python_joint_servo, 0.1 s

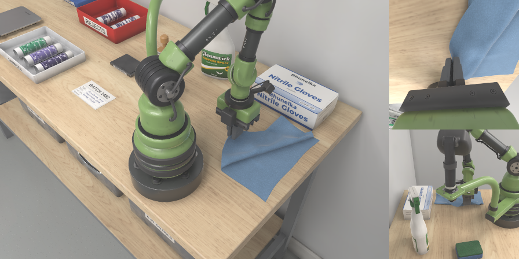R joints -28 49 141 2 -12 -15, 175 93 945, 0 0 -100, 73 -68 0, 3. Camera 52 -552 1590, 2 71 -70, 100 -3 0
arm.servo_j([-0.486, 0.859, 2.469, 0.044, -0.217, -0.267])
arm.gripper.move(0.003)

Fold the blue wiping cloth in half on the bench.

arm.servo_j([-0.314, 0.652, 2.499, 0.046, 0.001, -0.341])
arm.gripper.move(0.005)
